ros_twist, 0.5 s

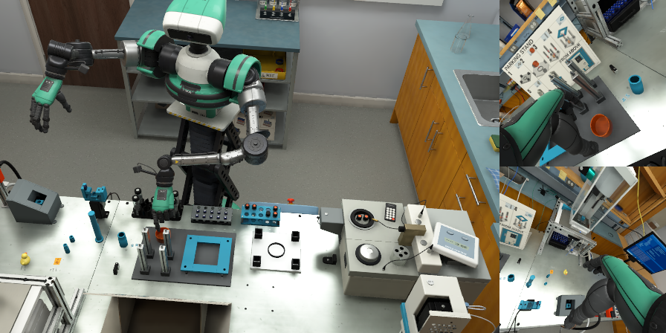R 573 -207 503, 0 0 -100, 100 0 0, 96, tips 15 -12 123, 21 106 124, 4 106 125, -13 107 122, -28 104 102. L 523 121 117, 0 1 -100, -93 -37 0, 54, tips 15 0 124, 15 -94 125, 6 -44 74, -10 -40 66, -21 -39 60. Base. Camera 1394 839 1468, -66 -28 -70, -43 90 4

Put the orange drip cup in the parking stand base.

right_twist: {linear: {x: 0.000, y: 0.000, z: 0.000}, angular: {x: 0.00, y: 0.00, z: 0.00}}
right_gripper: {position: 0.096}
right_thumb: {thumb_x: 0.000, thumb_y: 0.000, thumb_z: 0.000}
right_index: {index_x: 0.000, index_y: 0.000, index_z: 0.000}
right_middle: {middle_x: 0.000, middle_y: 0.000, middle_z: 0.000}
right_ring: {ring_x: 0.000, ring_y: 0.000, ring_z: 0.000}
right_little: {little_x: 0.000, little_y: 0.000, little_z: 0.000}
left_twist: {linear: {x: 0.010, y: 0.005, z: -0.059}, angular: {x: 0.00, y: 0.00, z: 0.00}}
left_gripper: {position: 0.054}
left_thumb: {thumb_x: 0.000, thumb_y: 0.000, thumb_z: 0.000}
left_index: {index_x: 0.000, index_y: 0.000, index_z: 0.000}
left_middle: {middle_x: 0.000, middle_y: 0.000, middle_z: 0.000}
left_ring: {ring_x: 0.000, ring_y: 0.000, ring_z: 0.000}
left_little: {little_x: 0.000, little_y: 0.000, little_z: 0.000}
cmd_vel: {linear: {x: 0.000, y: 0.000}, angular: {z: 0.000}}
